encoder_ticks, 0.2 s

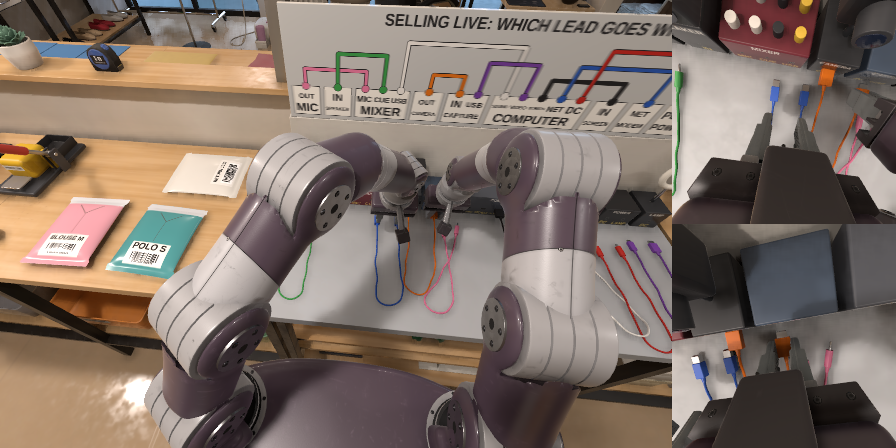R joints 1 31 13 95 3 21 -4, 558 -197 37, 34 1 -94, 1 -100 -1, 20. L joints -35 26 20 82 -19 36 50, 499 -69 76, 34 0 -94, 0 -100 0, 34. Torso joints 640. Base. Camera 18 7 649, 61 7 -79, 11 -99 0
2063,2399,2197,3132,2078,2281,2003,20,1645,2348,2280,2980,1828,2462,2613,34,640,0,0,2048

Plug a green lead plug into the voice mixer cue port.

2062,2422,2187,3102,2074,2298,2007,0,1645,2348,2280,2979,1828,2462,2613,34,640,0,0,2048
